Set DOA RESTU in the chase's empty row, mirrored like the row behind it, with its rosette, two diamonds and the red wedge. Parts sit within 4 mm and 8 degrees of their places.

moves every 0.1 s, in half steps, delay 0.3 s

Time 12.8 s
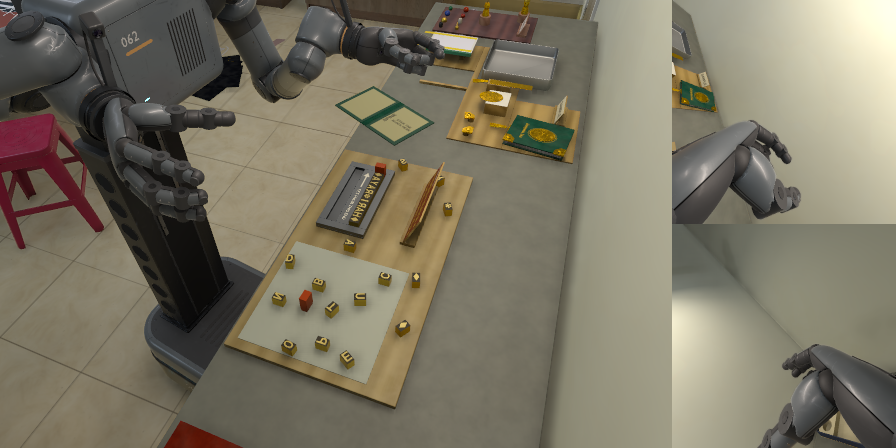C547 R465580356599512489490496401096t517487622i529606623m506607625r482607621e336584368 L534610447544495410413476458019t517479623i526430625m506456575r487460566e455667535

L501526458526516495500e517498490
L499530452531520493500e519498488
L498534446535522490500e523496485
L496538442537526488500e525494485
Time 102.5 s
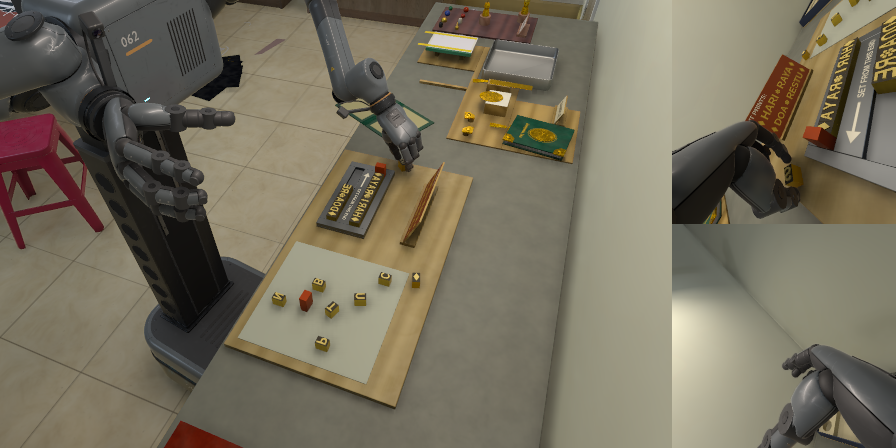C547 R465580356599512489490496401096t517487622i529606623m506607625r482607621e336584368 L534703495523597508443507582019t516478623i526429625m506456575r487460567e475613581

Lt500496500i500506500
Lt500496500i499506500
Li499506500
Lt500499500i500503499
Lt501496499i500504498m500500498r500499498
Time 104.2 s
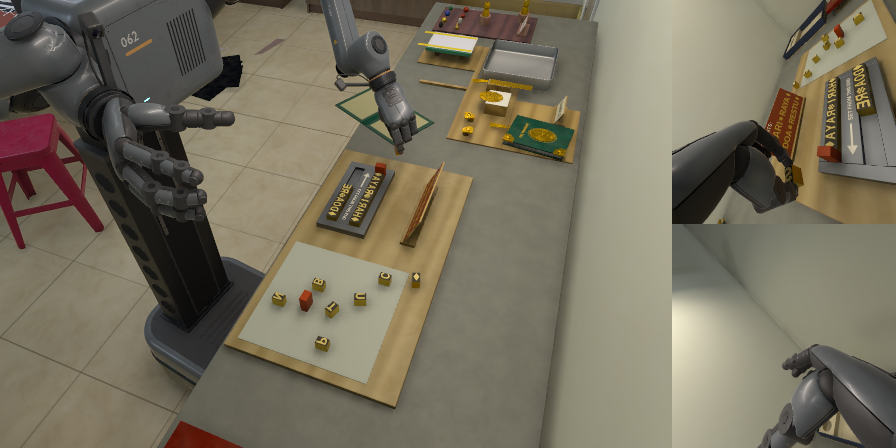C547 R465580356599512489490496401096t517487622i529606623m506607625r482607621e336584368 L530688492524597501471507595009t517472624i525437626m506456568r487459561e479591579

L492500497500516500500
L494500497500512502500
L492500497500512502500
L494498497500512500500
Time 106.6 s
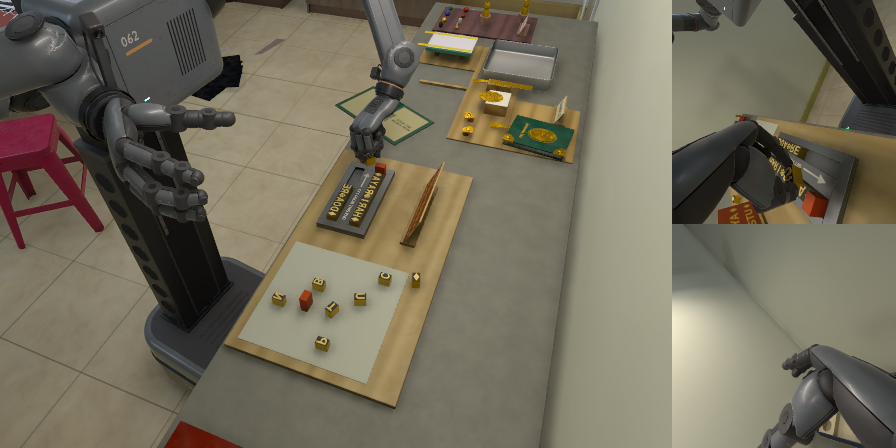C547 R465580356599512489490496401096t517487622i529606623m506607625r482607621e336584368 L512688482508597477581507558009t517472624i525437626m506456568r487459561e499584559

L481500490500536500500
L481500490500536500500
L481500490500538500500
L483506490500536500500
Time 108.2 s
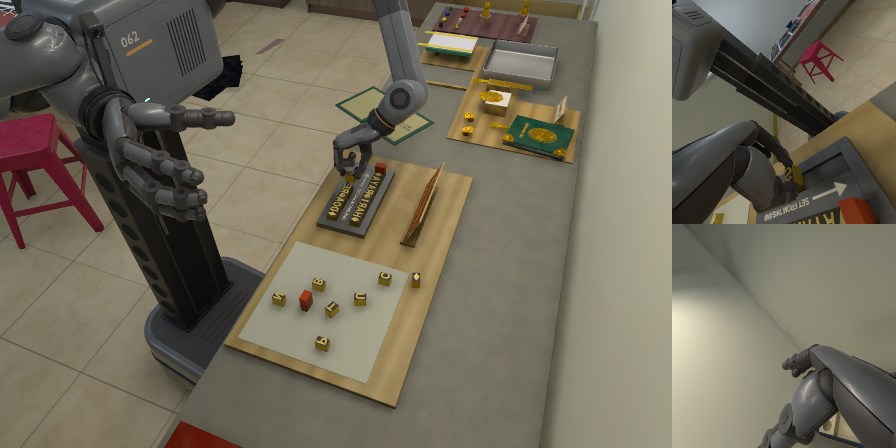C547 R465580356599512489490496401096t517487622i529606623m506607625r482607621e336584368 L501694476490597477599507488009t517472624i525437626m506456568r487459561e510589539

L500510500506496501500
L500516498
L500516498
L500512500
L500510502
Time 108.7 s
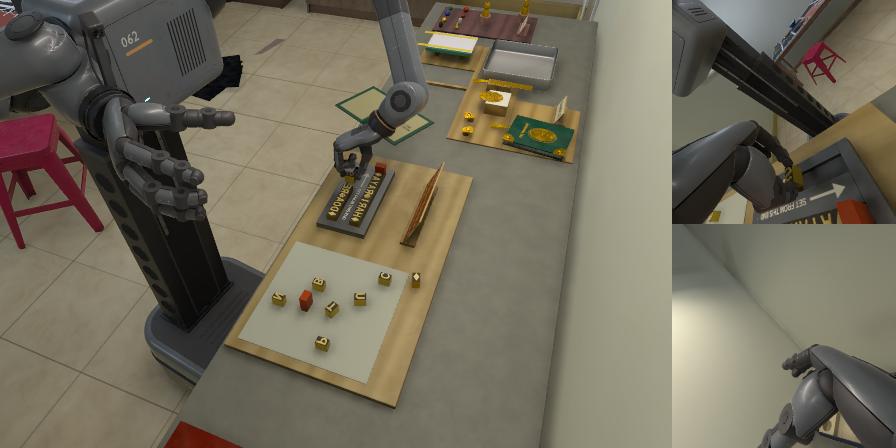C547 R465580356599512489490496401096t517487622i529606623m506607625r482607621e336584368 L501696476490597480599508490009t517472624i525437626m506456568r487459561e510591537

L500508500
L500506498
hold
L500500500
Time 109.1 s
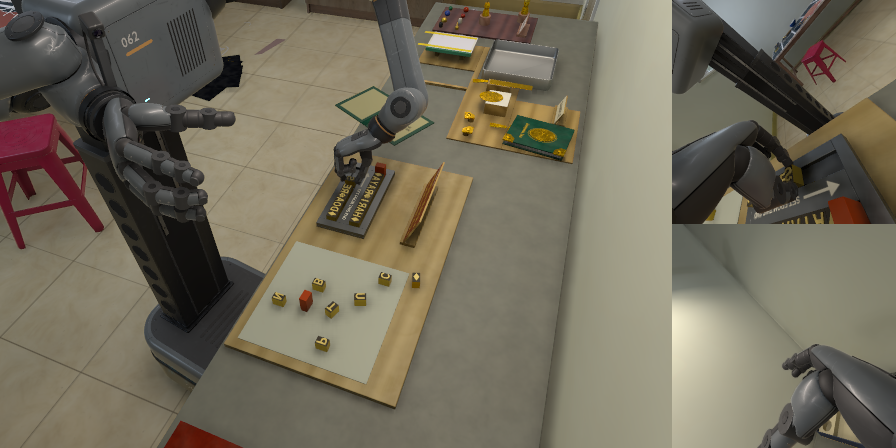C547 R465580356599512489490496401096t517487622i529606623m506607625r482607621e336584368 L501699476490597480599508490009t517472624i525437626m506456568r487459561e510592536

hold
hold
L500502500
L498504498498500502500
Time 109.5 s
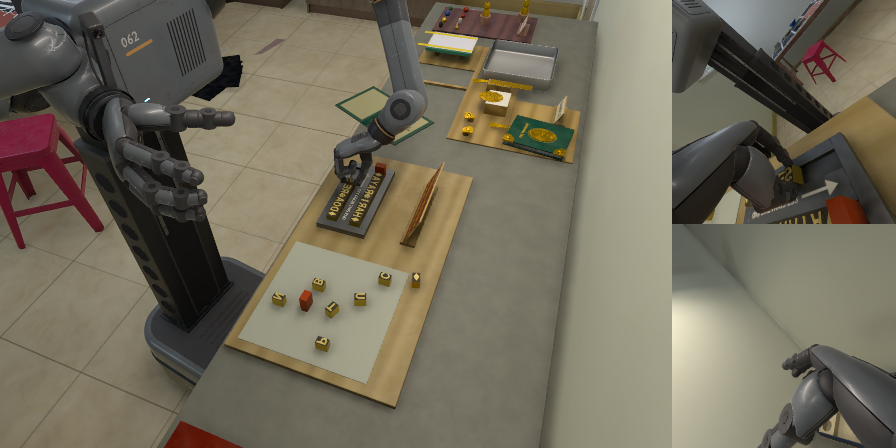C547 R465580356599512489490496401096t517487622i529606623m506607625r482607621e336584368 L501700476490597480599508490009t517472624i525437626m506456568r487459561e511593536

L498506496
Lt501495499r500500499
L498502498t501498499i500503499
Lt500501500i500499500r500500501
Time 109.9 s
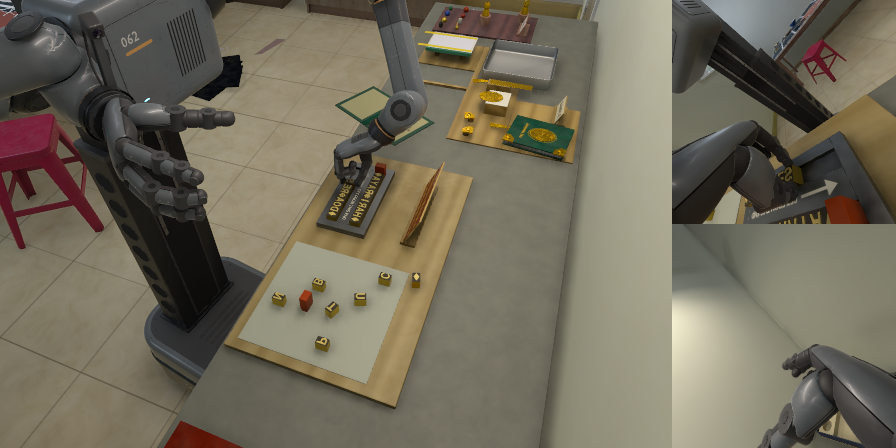C547 R465580356599512489490496401096t517487622i529606623m506607625r482607621e336584368 L501701475489597479599509490009t517472624i525437626m506456568r487459561e511594536

Lr500500501
Lt500502500i500498500
Lt500502500i500498500
Lt500504500i500497500
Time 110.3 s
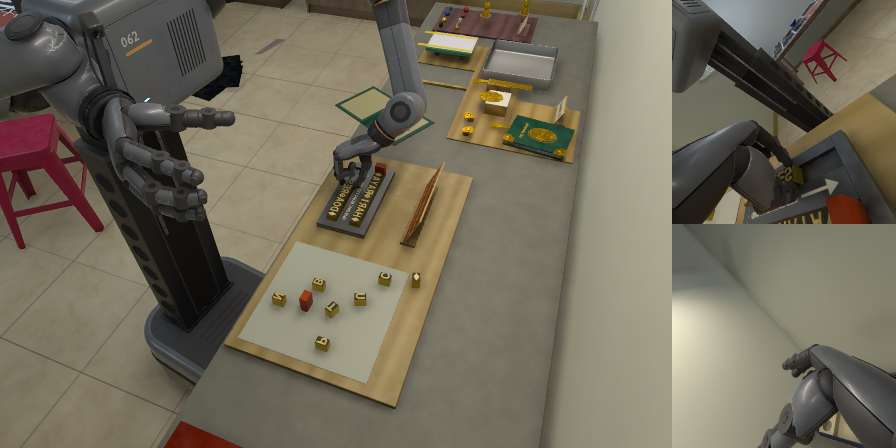C547 R465580356599512489490496401096t517487622i529606623m506607625r482607621e336584368 L500701475490597479599509490011t517473624i525436626m506456568r487459562e511594535

Lt500507500i500493500m500500503r500500502
Lt500508500i500495499m500500505r500501503
Lm500500505r500501504
Lt501504500
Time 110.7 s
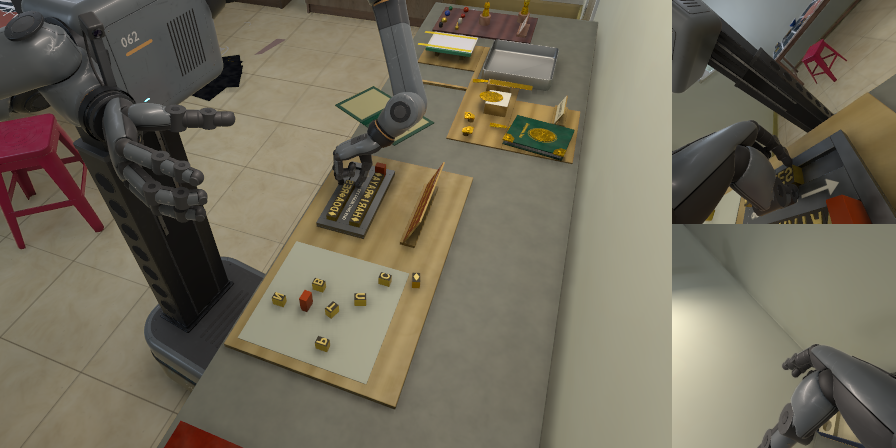C547 R465580356599512489490496401096t517487622i529606623m506607625r482607621e336584368 L500701475490597479599509490016t516477623i525432626m506456569r487459562e511594535

L502494500m500500502r500500502
L502486500
L500474496500498500500t500498500
L497464488498496500500t500495500
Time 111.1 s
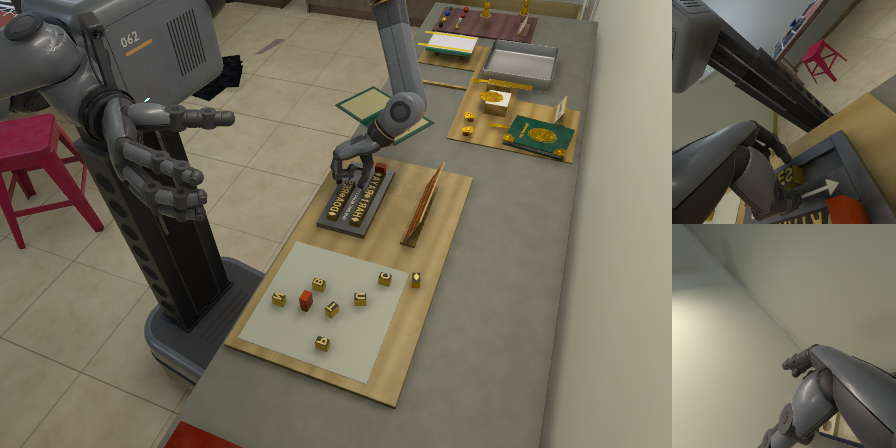C547 R465580356599512489490496401096t517487622i529606623m506607625r482607621e336584368 L501700475490597479599508490023t517483623i526429625m506456574r487460566e511593536

L495468468498488500500
L492482447498478500500
L492494428496472500500
L491498416492468501500
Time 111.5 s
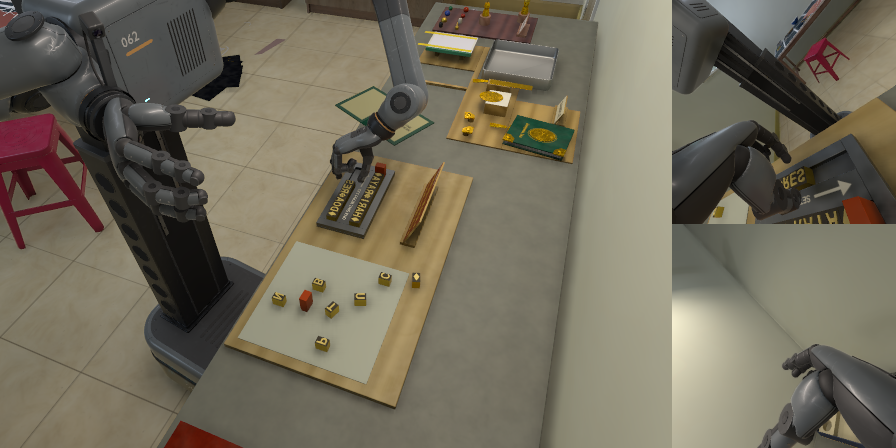C547 R465580356599512489490495401096t517487622i529606623m506607625r482607621e336584368 L500694470491597478600508497019t517478623i526429625m506456575r487460566e510590537

L489500413492464501500
L489500413494462499500e508512477
L488498411494462499500e507512471
L488498411492464499500e505514471
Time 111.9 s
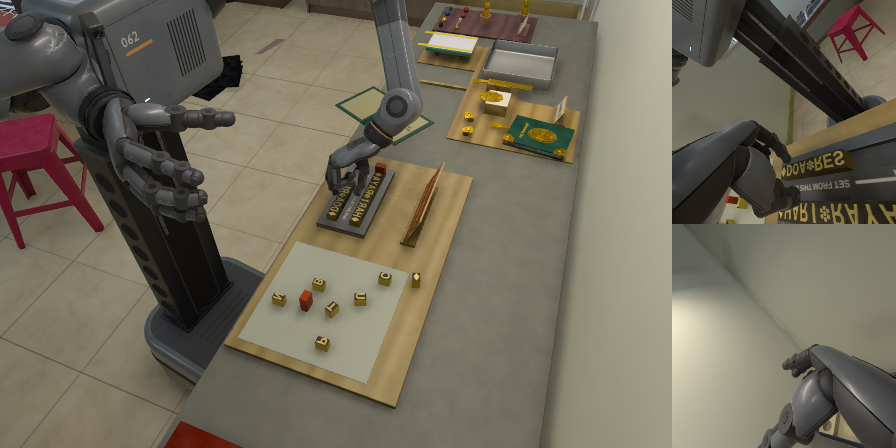C547 R465580356599512489490496401096t517487622i529606623m506607625r482607621e336584368 L498693454496596473598509518018t517478623i526429625m506456575r487460567e511593533

L488500411492464497500e505520469
L488500411492464497500
L486500411492464497500
L486500411494462497500
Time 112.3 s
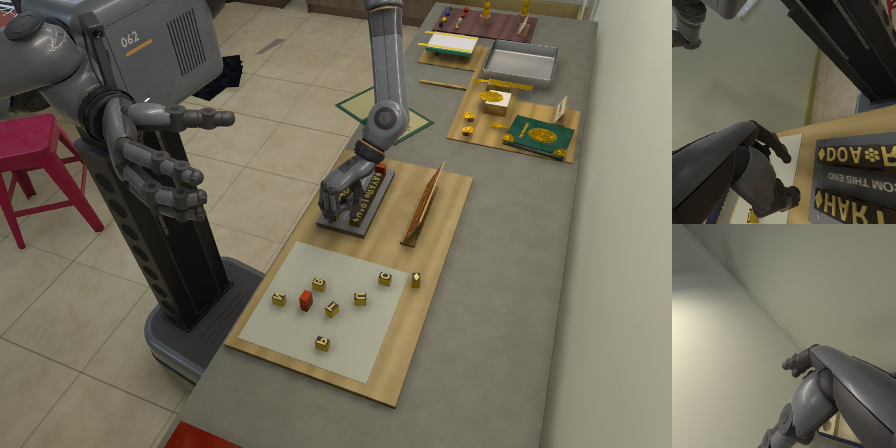C547 R465580356599512489490496401096t517487622i529606623m506607625r482607621e336584368 L496693434506595469589509544018t517478623i526429625m506456575r487460567e512596526

L486500411494462497500
L488498409493464495500
L488500409493464495500
L488500409493464495500
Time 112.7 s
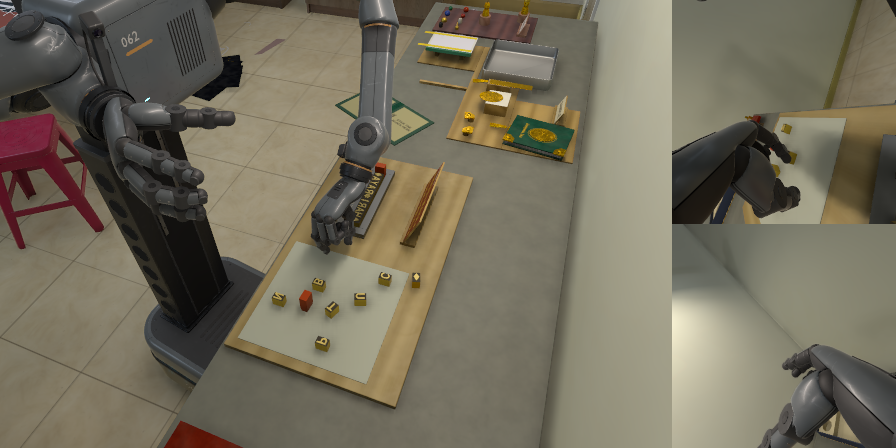C547 R465580356599512489490496401096t517487622i529606623m506607625r482607621e336584368 L494693412518593468572510569018t517478623i526429625m506456575r487460567e513601516

L487506419495466494500
L489512433497472494500
L493512452498480496500
L497510474498490498500
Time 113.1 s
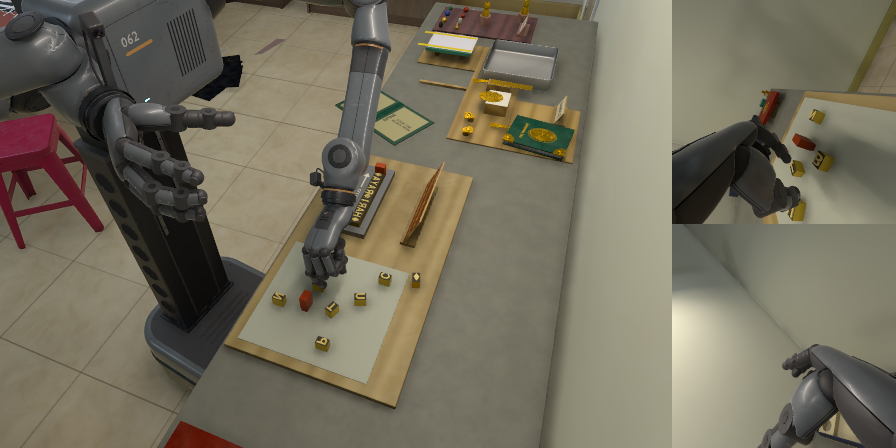C547 R465580356599512489490496401096t517487622i529606623m506607625r482607621e336584368 L492694394529591471553510584018t517478623i526429625m506456575r487460567e511604501

L499508492498496498500
hold
L500500500
hold
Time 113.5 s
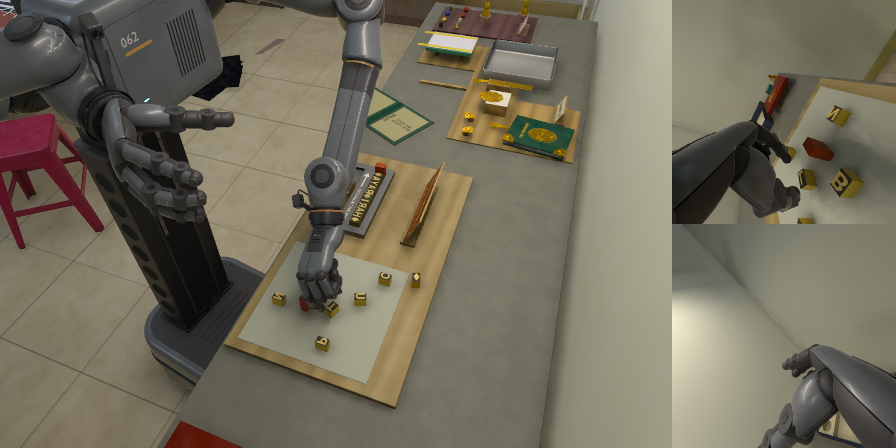C547 R465580356599512489490496401096t517487622i529606623m506607625r482607621e336584368 L491696389532591473547510588018t517478623i526429625m506456575r487460567e508607495

hold
hold
L504508500498500500500
L506518499
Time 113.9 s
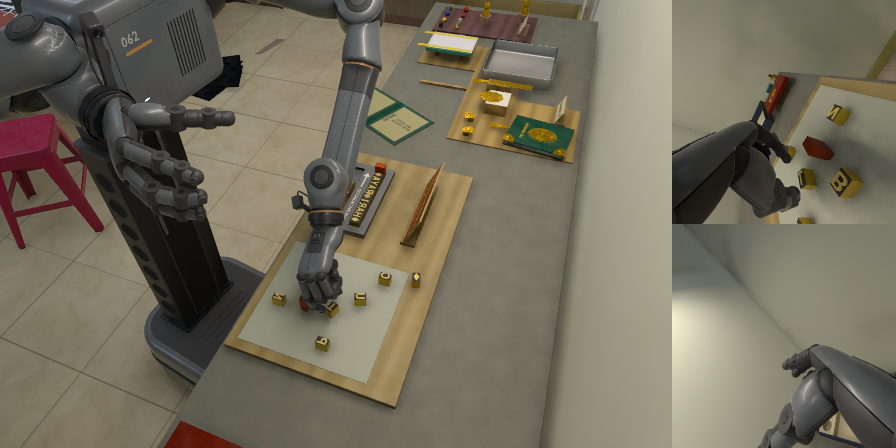C547 R465580356599512489490496401096t517487622i529606623m506607625r482607621e336584368 L491696389533590472547510588018t517478623i526429625m506456575r487460567e508607495

L504524502498502500500
L502522500
L500518500
L500514500
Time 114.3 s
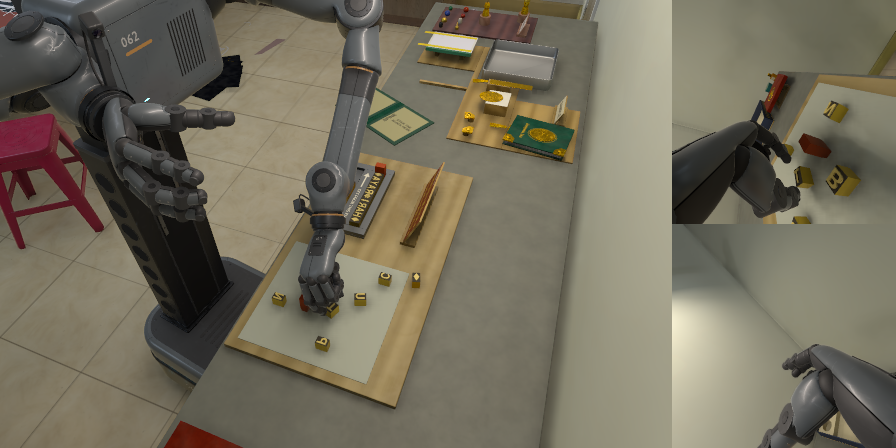C547 R465580356599512489490496401096t517487622i529606623m506607625r482607621e336584368 L492700389532590471547511587018t517478623i526429625m506456575r487460567e508612496

hold
hold
hold
Lt500496500i500504500
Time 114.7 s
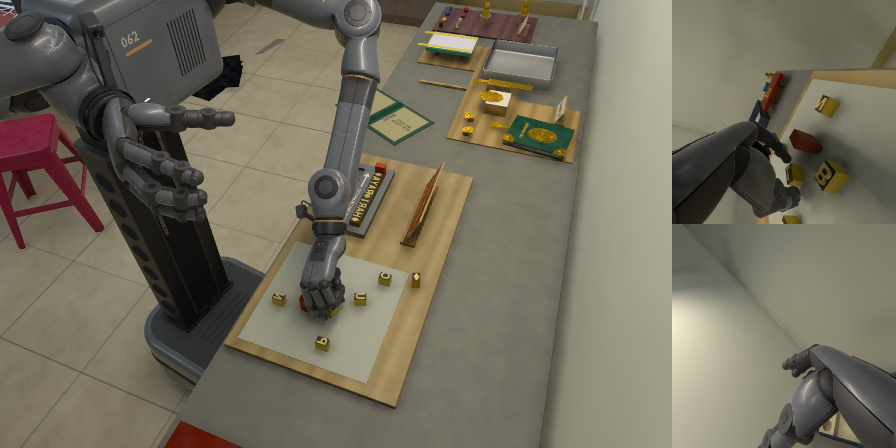C547 R465580356599512489490496401096t517487622i529606623m506607625r482607621e336584368 L492702388532590471547511587018t517478623i526429625m506456575r487460567e507615496

hold
Li500504500
Lt500496500i500504500
Li500504500
Lt500497500i500504500
Lt499500500i500501500
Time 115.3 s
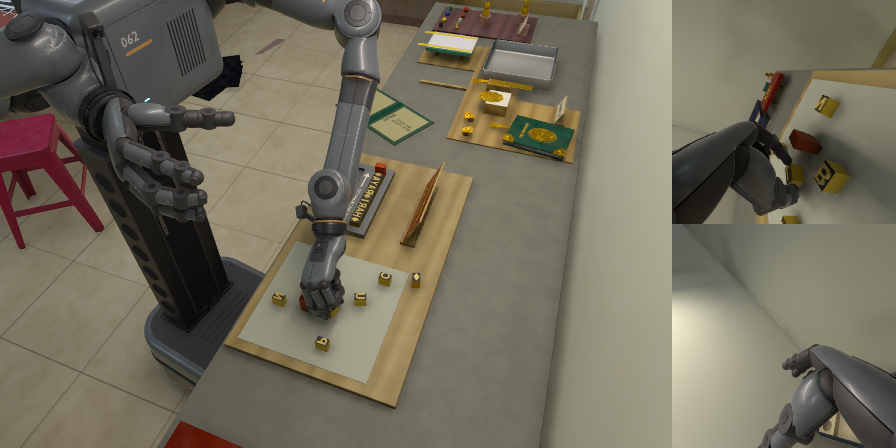C547 R465580356599512489490496401096t517487622i529606623m506607625r482607621e336584368 L492702388532590471547511587012t517474623i525434625m506456575r487460567e507615496

Lt500496499i500504499m500500499r500500499
L500494502i500503499m500500497r500500497
L500484504500498500500t501495499i500505499
L499464510500492500500m500500497r500500497
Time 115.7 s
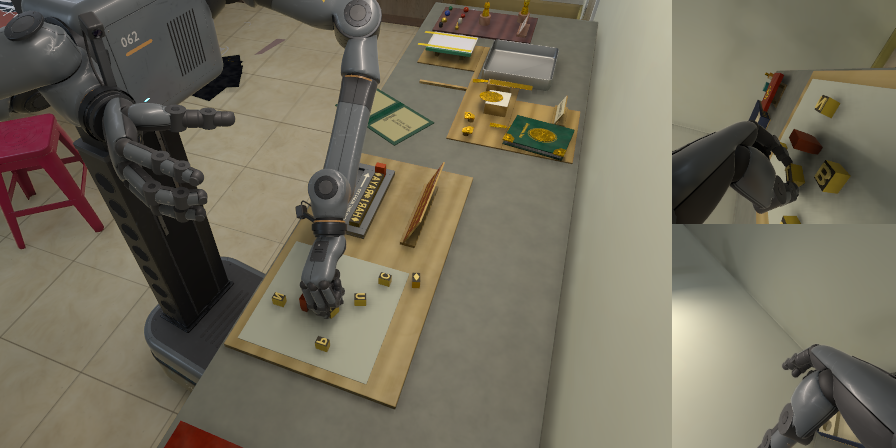C547 R465580356599512489490496401096t517487622i529606623m506607625r482607621e336584368 L492702388532590471547511587010t517473624i525436625m506456574r487460566e507615496

L500444522500486500500m500500497r500500497
L502434538500478500500m500500497e518428520
L504434552500468500500r500499498
L506450560500464500500
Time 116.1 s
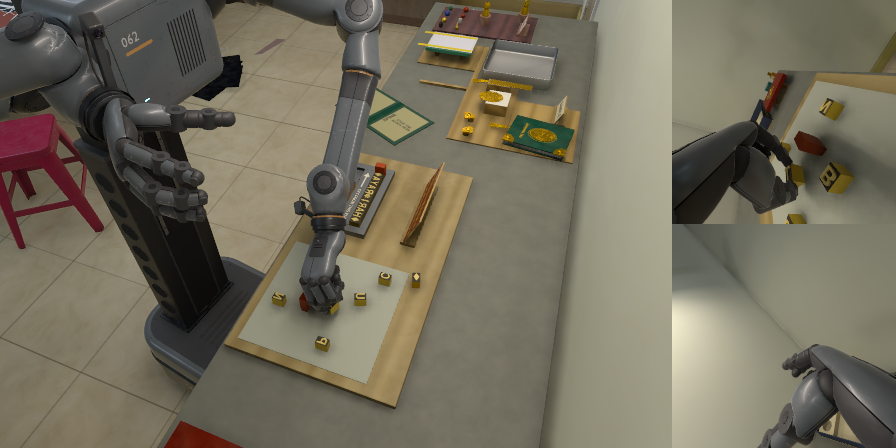C547 R465580356599512489490496401096t517487622i529606623m506607625r482607621e336584368 L492695391534590472542512590009t517472623i525436625m506456571r487460562e509608498

L507472562502462500500
L507488562502462500500
L509496561502462500500e503500524
Re500500500 L509500561500462500500e502504522
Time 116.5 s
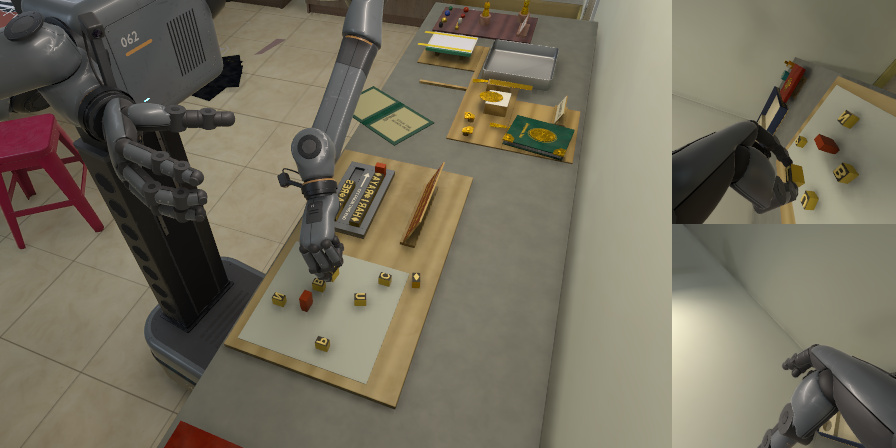C547 R465580356599512489490496401096t517487622i529606623m506607625r482607621e336584368 L493685402539590480521512597009t517472623i525436625m506456569r487459561e512597505

L506502560500462500500
L507502562502460500500
L506500560502460500500
L506500560502462500500
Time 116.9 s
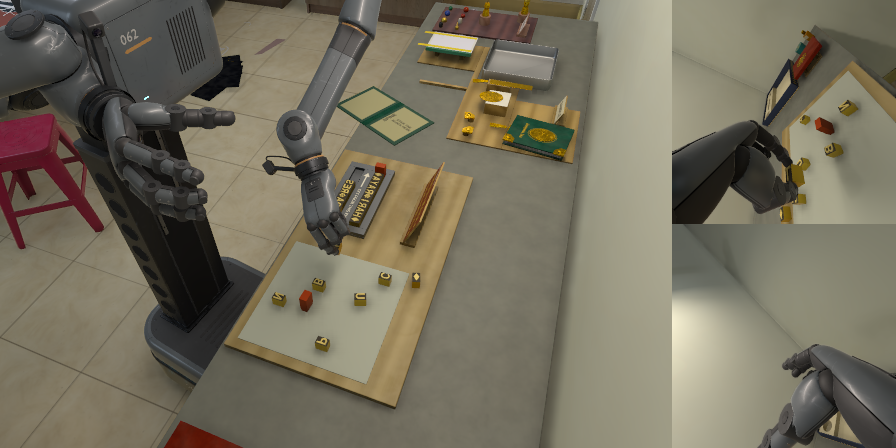C547 R465581356599512489490496401096t517487622i529606623m506607625r482607621e336584368 L495684418543590494489512599009t517472623i525436625m506456569r487459561e513598512

L509500561500462500500e500508518
L509500561500462498500
L506502560502462500500
L506500560502462500500
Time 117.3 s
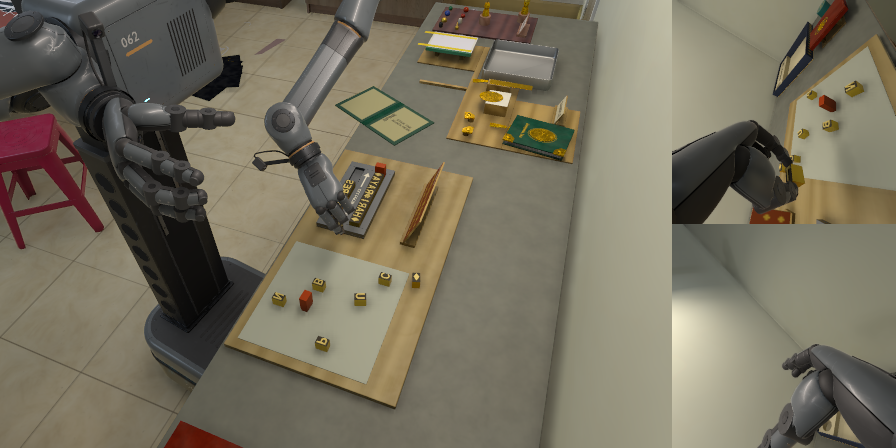C547 R465580356599512489490496401096t517487622i529606623m506607625r482607621e336585368 L496684430543590506464511593009t517472623i525436625m506456569r487459561e513600517

L509500561502462500500
L509500561502462500500e496514519
L509500561500460500500e496510515
L508500559500460500500
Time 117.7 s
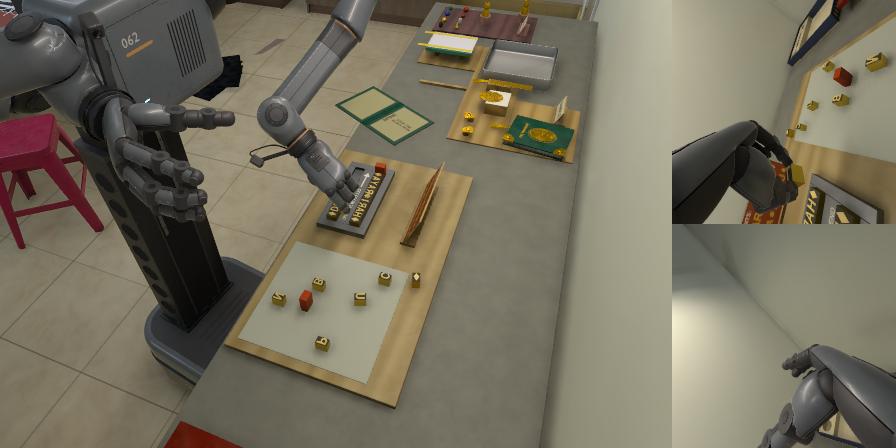C547 R465580356599512489490496401096t517487622i529606623m506607625r482607621e336585368 L498684445539590519436511576009t517472623i525436625m506456569r487459561e512604522

L508500559502462500500
L509504561502462500500
L509506561500462500500
L509514561500462500500e493512525
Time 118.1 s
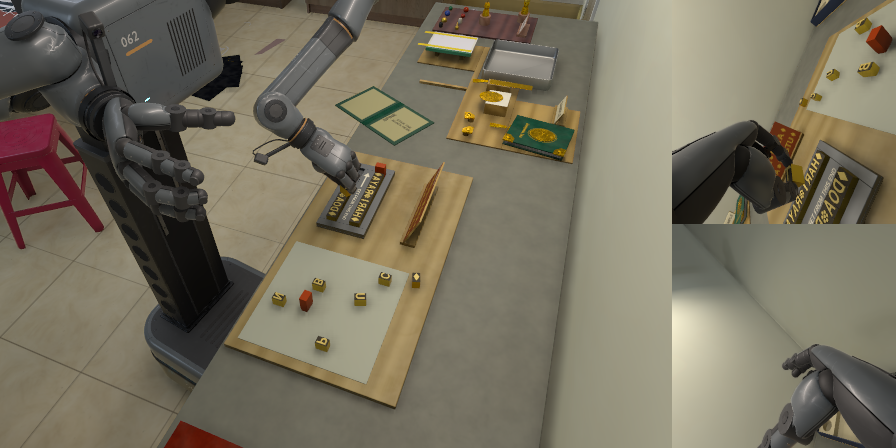C547 R465580356599512489490496401096t517487622i529606623m506607625r482607621e336584368 L500684459531590530416511554009t517472623i525436625m506456569r487459561e511606527

L508526559502462500500e494514521
L508534553502466500500
L507538542500474500500
L505534528500484500500
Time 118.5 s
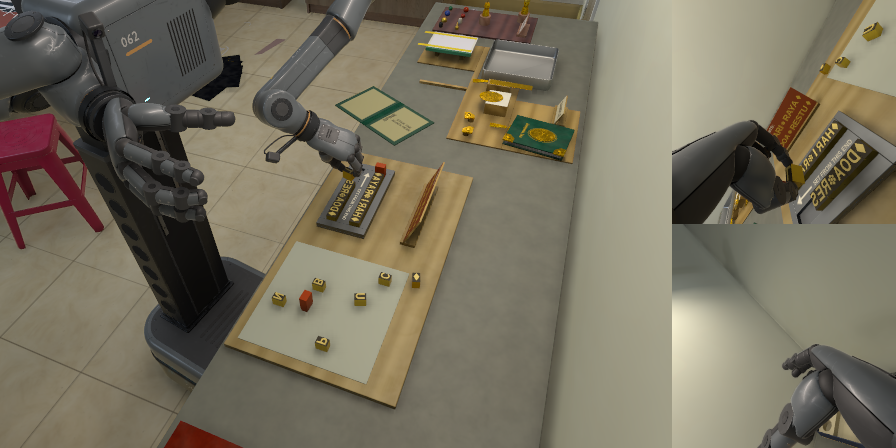C547 R465580356599512489490495401096t517487622i529606623m506607625r482607621e336584368 L501686471523590537406511531009t517472623i525436625m506456569r487459561e510609533

L502522514502492500500
L498512504
hold
hold
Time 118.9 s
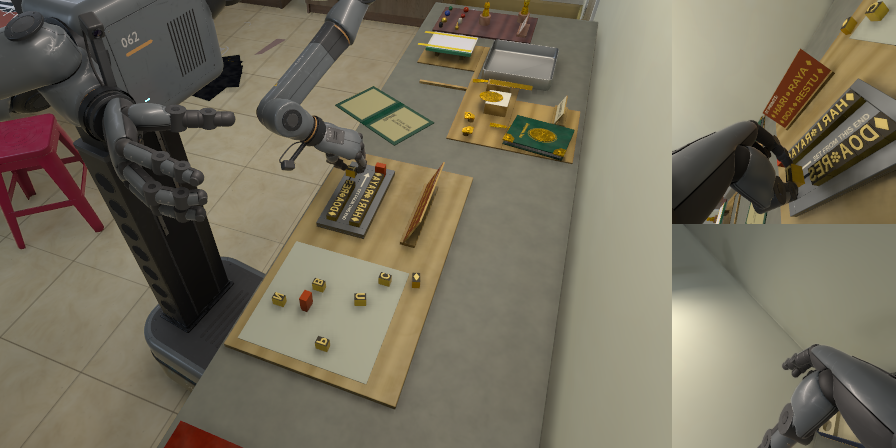C547 R465580356599512489490496401096t517487622i529606623m506607625r482607621e336584368 L502693480516590540402511515009t517472623i525436625m506456569r487459561e508613536

hold
hold
L502502502496498496500
L502506504491496495500
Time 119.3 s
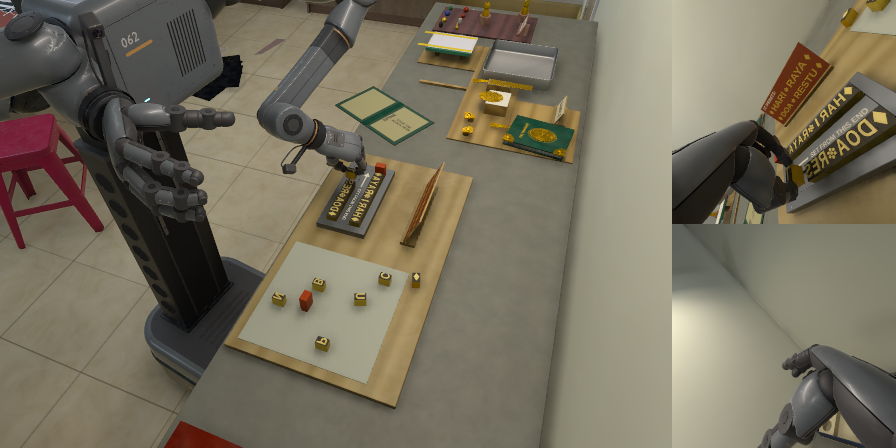C547 R465580356599512489490496401096t517487622i529606623m506607625r482607621e336584368 L502695480516590541402511514009t517472623i525436625m506456569r487459561e508614535

L502512504
L500516500
L500514498
L500510498
L500508500
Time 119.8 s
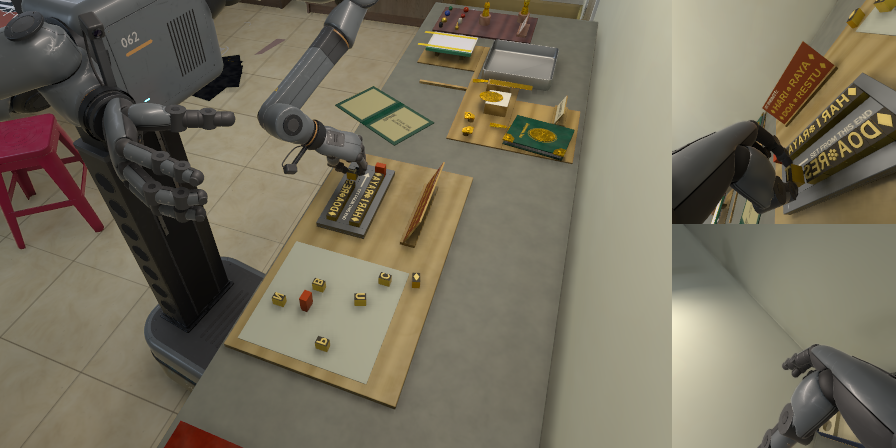C547 R465580356599512489490495401096t517487622i529606623m506607625r482607621e336584368 L502697480517591538402514512009t517472623i525436625m506456569r487459561e508615536

L500508500
hold
hold
L500500500
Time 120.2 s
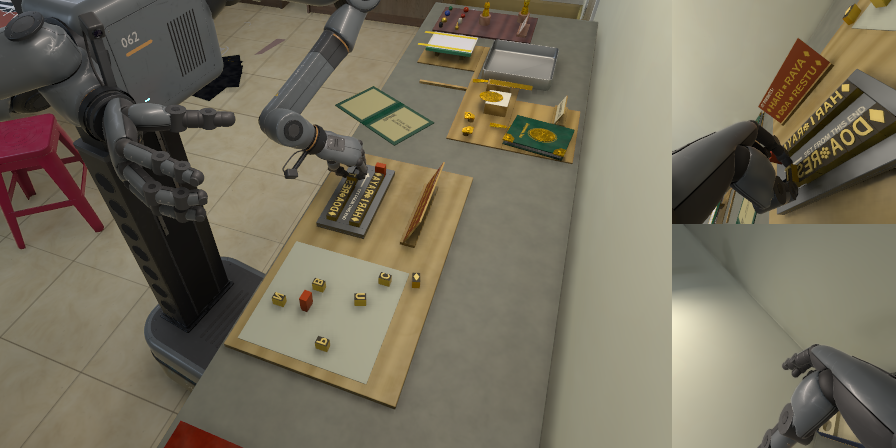C547 R465580356599512489490496401096t517487622i529606623m506607625r482607621e336584368 L502699480517591538402514512009t517472623i525436625m506456569r487459561e507617535

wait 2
L498504500500502500500e501498492
L496506498502502498500
L498506496
Lt502497500i500503499
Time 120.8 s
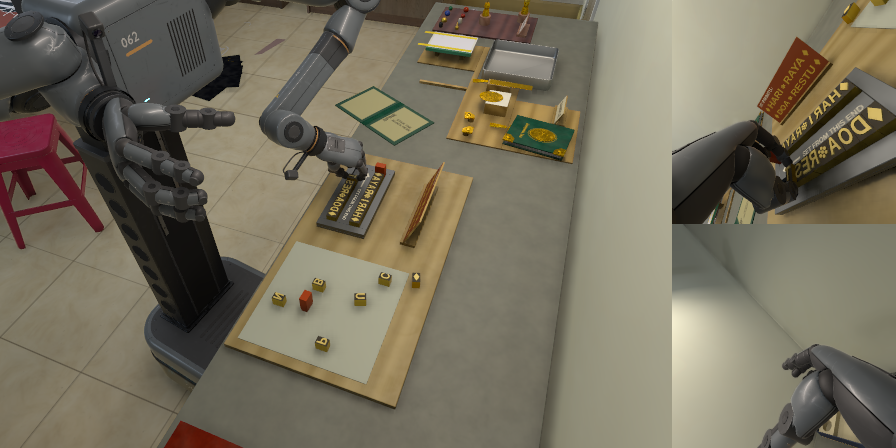C547 R465580356599512489490495401096t517487622i529606623m506607625r482607621e336584368 L502700480518591538402514513009t517472623i525436625m506456569r487459561e508617535

Lt501499500i500501500
Lt500501500i500499500
Lt500502500i500499500
Lt500503500i500498500
